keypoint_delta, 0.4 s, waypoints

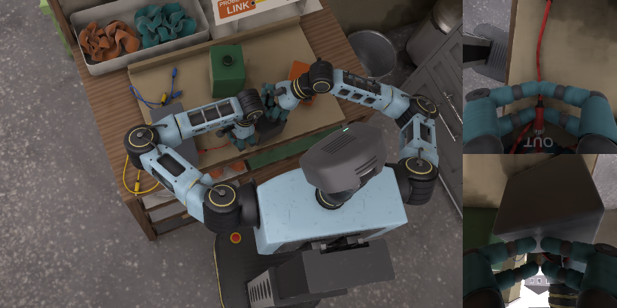R 183 1288 593, -63 77 -9, 17 2 -99, 3, tips 18 -11 105, 19 8 105, -19 9 107, -19 -9 107. L 105 1370 529, -11 99 -6, -54 -1 84, 0, tips 19 4 109, 19 -7 110, -19 -12 108, -19 11 108. Base. Camera 2285, 6 94 33, 100 -7 0

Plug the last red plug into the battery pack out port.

R503511500497498502499497491t501499503i500503503m500503501r500497501 L502500501499501499499501499t500488489i500519483m500516487r500484487 B500499499
